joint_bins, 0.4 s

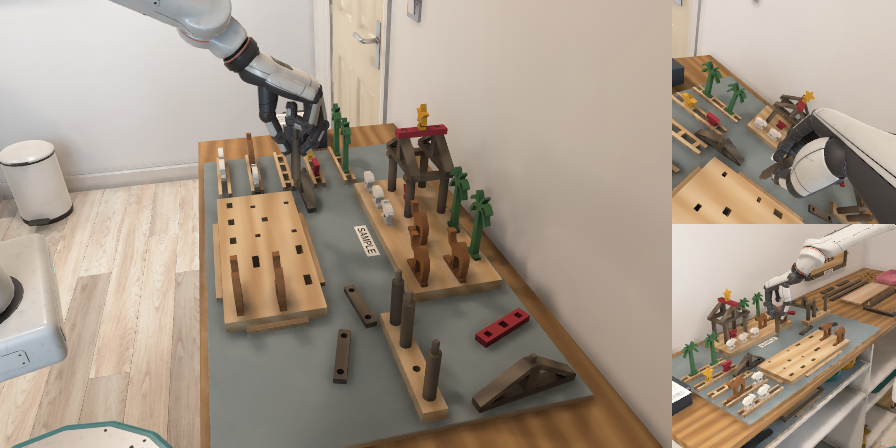R joints -8 6 112 -35 33 31, 655 60 205, 2 -1 -100, 98 -20 3, 9, tips 22 51 176, 34 81 178, 9 81 178, -14 61 79, -31 60 72. Torso joints 501. Base. Camera 280 -807 630, 40 74 -54, 88 -48 -1

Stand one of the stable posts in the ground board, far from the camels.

97 153 125 71 135 216 0 128 128 128 128 128 128 128 128 128 128 128 128 128 128 128 128 128 128 128
